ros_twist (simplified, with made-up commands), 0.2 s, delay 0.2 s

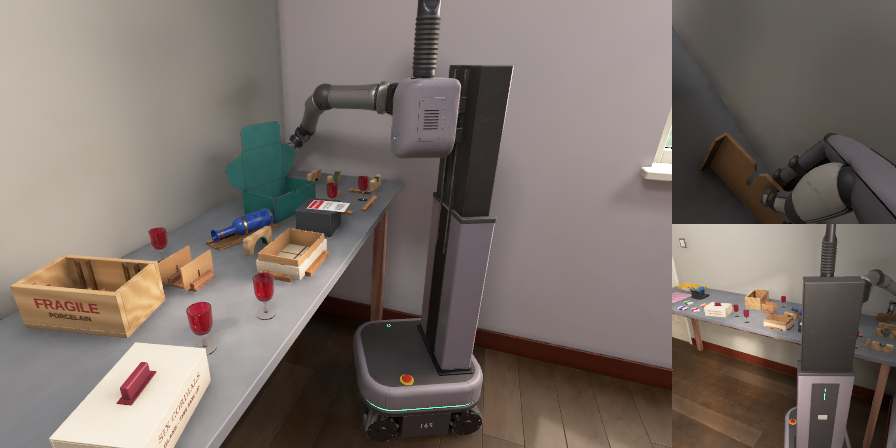R 490 -510 52, 11 24 -96, 99 -8 10, 0, tips 13 31 104, 17 43 106, 3 44 104, -11 40 102. Base. Camera 392 1116 468, -8 -92 -39, -100 8 0

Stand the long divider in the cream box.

twist: {linear: {x: -0.028, y: 0.028, z: 0.180}, angular: {x: 0.00, y: 0.00, z: 0.00}}
gripper: {position: 0.000}
thumb: {thumb_x: 0.000, thumb_y: 0.000, thumb_z: 0.000}
index: {index_x: 0.000, index_y: 0.000, index_z: 0.000}
middle: {middle_x: 0.000, middle_y: 0.000, middle_z: 0.000}
ring: {ring_x: 0.000, ring_y: 0.000, ring_z: 0.000}
cmd_vel: {linear: {x: 0.000, y: 0.000}, angular: {z: 0.00}}
